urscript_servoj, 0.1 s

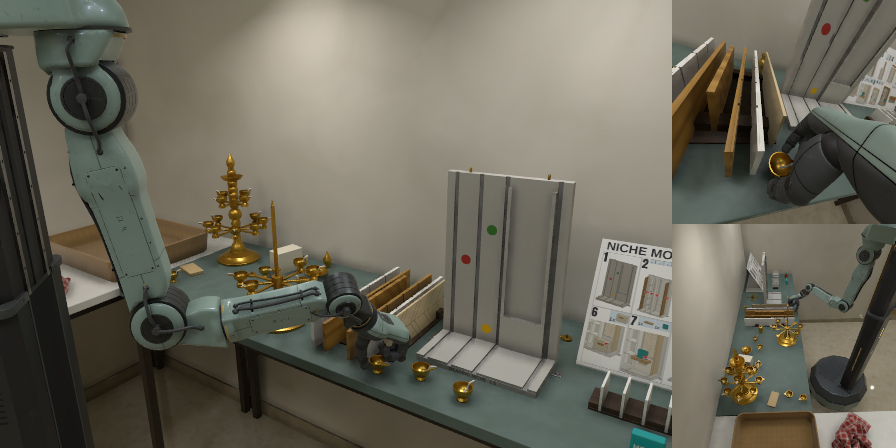R joints 1 3 96 23 -67 -14, 577 98 834, -7 25 -97, 97 25 -1, 31, tips 19 21 149, 20 90 150, 8 53 90, -14 48 79. Torso joints 728. Base. Camera 326 -950 1484, 15 95 -29, 99 -16 -3
servoj([0.0211, 0.0463, 1.6750, 0.4063, -1.1634, -0.2393])
rq_move(186)
set_thumb([0.019, 0.021, 0.149])
set_index([0.020, 0.090, 0.150])
set_middle([0.008, 0.053, 0.090])
set_ring([-0.014, 0.048, 0.079])
set_torso([0.728])
set_base([0.000, 0.000, 0.0000])

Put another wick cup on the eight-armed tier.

servoj([0.0184, 0.0445, 1.6721, 0.4063, -1.1553, -0.2383])
rq_move(213)
set_thumb([0.019, 0.031, 0.149])
set_index([0.020, 0.080, 0.150])
set_middle([0.008, 0.053, 0.089])
set_base([0.000, 0.000, -0.0004])
